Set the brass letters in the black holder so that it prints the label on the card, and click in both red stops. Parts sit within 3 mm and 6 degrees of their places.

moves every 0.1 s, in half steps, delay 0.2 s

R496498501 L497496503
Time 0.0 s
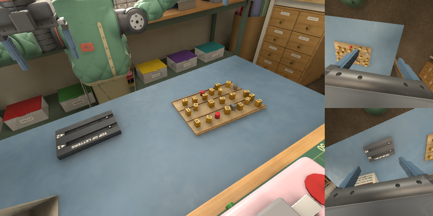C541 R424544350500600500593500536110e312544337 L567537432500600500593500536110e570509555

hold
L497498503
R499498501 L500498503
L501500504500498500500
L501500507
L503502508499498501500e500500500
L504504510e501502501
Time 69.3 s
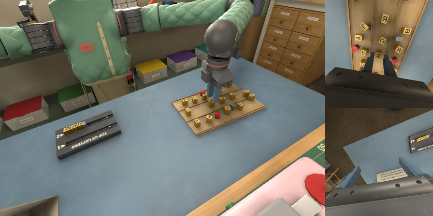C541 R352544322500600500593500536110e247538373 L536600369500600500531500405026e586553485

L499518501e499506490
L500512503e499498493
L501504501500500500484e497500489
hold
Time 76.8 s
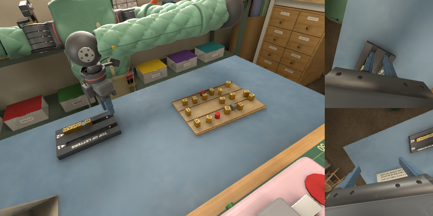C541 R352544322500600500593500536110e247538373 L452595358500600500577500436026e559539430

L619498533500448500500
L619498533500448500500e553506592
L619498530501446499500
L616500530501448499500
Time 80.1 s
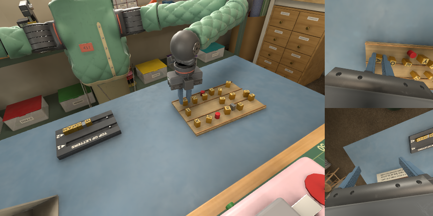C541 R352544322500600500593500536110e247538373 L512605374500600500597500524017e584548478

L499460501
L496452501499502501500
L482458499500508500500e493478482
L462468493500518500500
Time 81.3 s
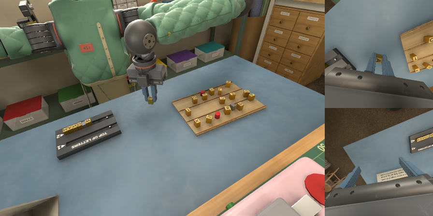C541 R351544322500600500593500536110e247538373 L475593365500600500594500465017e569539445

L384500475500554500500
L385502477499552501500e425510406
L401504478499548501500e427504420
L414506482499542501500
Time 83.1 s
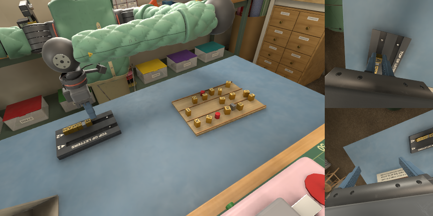C541 R351544322500600500593500536110e247538373 L431596354500600500547500412017e543540413

hold
hold
L500500503
L500506503
L500514503
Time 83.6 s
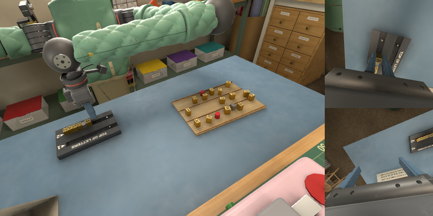C541 R351544322500600500593500536110e247538373 L431597354500600500547500412017e543540413

L501518501
L501516501
L500514503
L500512503
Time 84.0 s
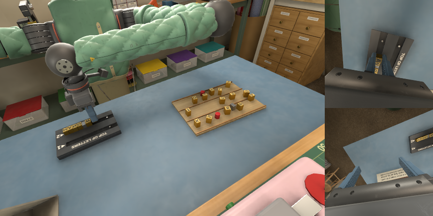C541 R351544322500600500593500536110e247538373 L431601354500600500547500412017e543542412

L500508503
L499502501
L499500501
hold
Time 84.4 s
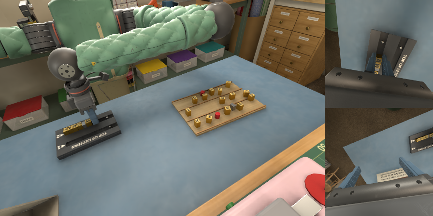C541 R351544322500600500593500536110e247538373 L431603354500600500547500412017e543544412

hold
hold
L501496501499500501515
L501496501499500501509
L501498504500500500500
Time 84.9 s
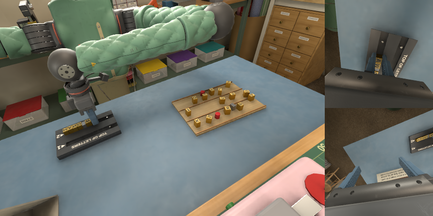C541 R351544322500600500593500536110e247538373 L431603354500600500547500412017e543544412

hold
L500492503
L501484501
L503474503e496488499
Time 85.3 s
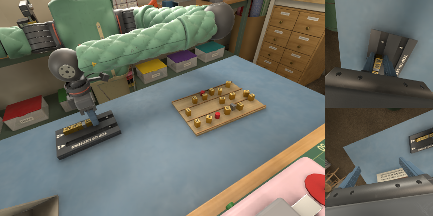C541 R351544322500600500593500536110e247538373 L431603354500600500547500412026e543544412

L506466503
L520466500500496500500
L544472498500490500500
L572480498500486500500
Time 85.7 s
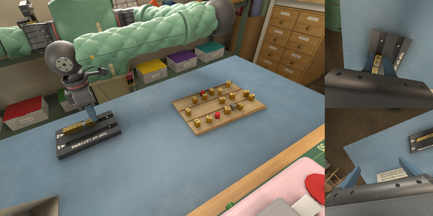C541 R351544322500600500593500536110e247537373 L433597354500600500548500412026e544540414

L599490499500480500500e554506553
L613496499500478500500e561510563
L616496497500476500500e554510562
L617498495500476500500e554512565
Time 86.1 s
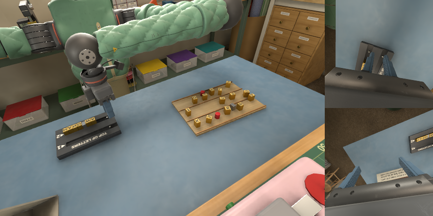C541 R352544322500600500593500536110e247538373 L453595353500600500560500420026e556540426

L616498497500476500500e548514562
L619498497499476499500e543516559
L619498497499476499500e540516559
L619498497500476500500e534512556
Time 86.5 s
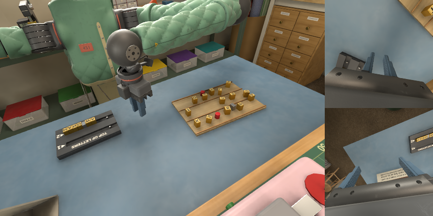C541 R351544322500600500593500536110e247538373 L479595352500600500574500432026e568542442

L619496497500476500500e529510551
L617498498501476499500e527512549
L619502497500476500500e524514547
L613506497499478499500e520516539
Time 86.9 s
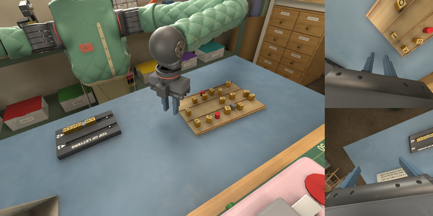C541 R351544322500600500593500536110e247538373 L505595351500600500585501447026e575544456

L599508497499480499500e513512527
L578508498499484499500
L554508500500488500500
L528508500
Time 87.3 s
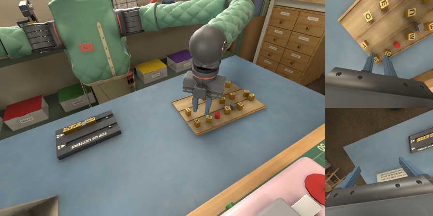C541 R352544322500600500593500536110e247538373 L527597350500600500592500461026e580546466

L511504500
hold
hold
hold
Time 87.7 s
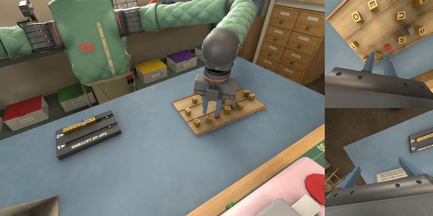C541 R352544322500600500593500536110e247538373 L531598350500600500593500463026e580547467

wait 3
L499498501
hold
L500498503
hold
hold
L500500503
L500506503
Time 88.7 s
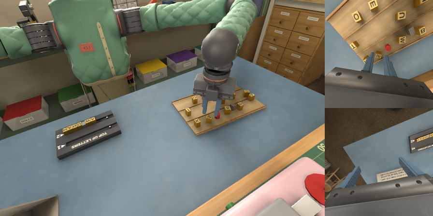C541 R352544322500600500593500536110e247538373 L530598350500600500593500463026e580547467

L500514503
L501518501
L501520501
L500520503
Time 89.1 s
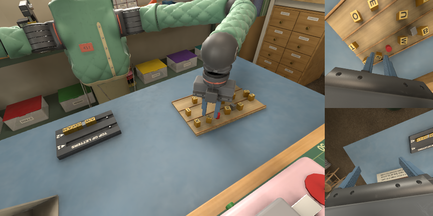C541 R352544322500600500593500536110e247538373 L530602350500600500593500463026e580549467

L500512503
L500504503500500500484
hold
hold
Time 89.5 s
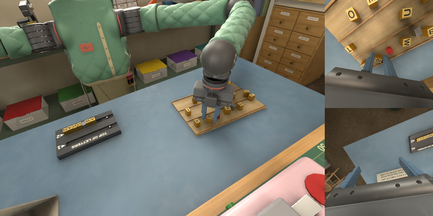C541 R352544322500600500593500536110e247538373 L530605350500600500593500463026e580550467

hold
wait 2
L501494501499500499493
L501486501
L500474503500500500500
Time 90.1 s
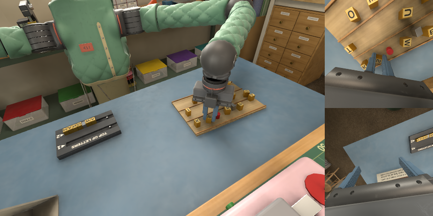C541 R352544322500600500593500536110e247538373 L530605350500600500593500463017e580550467

L500460503e493482487
L497452503
L482456504500504500500
L462470504500510500500
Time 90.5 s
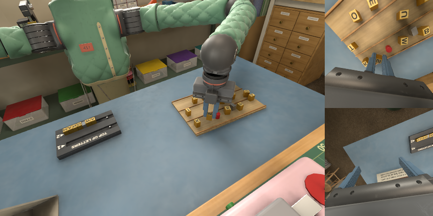C541 R352544322500600500593500536110e247538373 L530599350500600500593500463017e580546467

L431482505500516500500
L405492508500520500500
L388496511500522500500e476494445
L381498512500524500500e471490441
